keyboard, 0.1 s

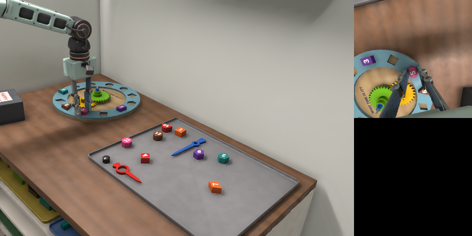R -288 596 1170, 1 100 0, -65 1 -76, 32. Base. Camera 639, 4 46 89, 100 -8 0

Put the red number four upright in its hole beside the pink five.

> r6 z7
